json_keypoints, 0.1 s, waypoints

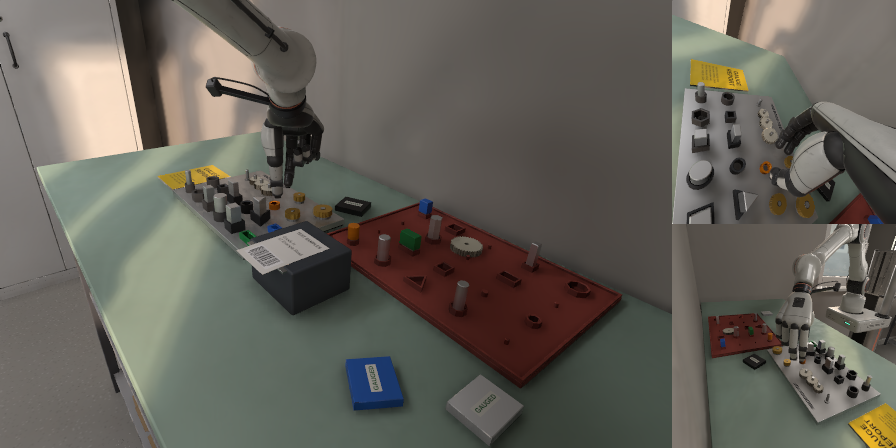R 699 373 68, -4 3 -100, 67 74 0, 36, tips 21 38 177, 34 95 178, 9 95 178, -14 57 94, -30 56 84. Base. Camera 278 -319 394, 57 68 -46, 78 -63 3
{"arm": {"points": [703.5, 368.8, 187.4, 679.8, 352.2, 67.6, 717.2, 393.5, 67.5], "thumb": [21.4, 37.8, 176.5], "index": [33.6, 94.9, 177.7], "middle": [9.2, 94.7, 178.0], "ring": [-14.1, 57.3, 94.0], "little": [-30.3, 55.6, 84.5]}, "base": [0.0, 0.0, 0.000]}

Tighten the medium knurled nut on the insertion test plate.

{"arm": {"points": [700.2, 355.6, 185.2, 681.0, 333.8, 65.5, 708.4, 382.4, 65.2], "thumb": [21.5, 37.5, 176.6], "index": [33.7, 95.7, 178.1], "middle": [9.2, 94.3, 177.6], "ring": [-14.2, 56.9, 94.7], "little": [-29.8, 55.5, 85.3]}, "base": [0.0, 0.2, 0.000]}
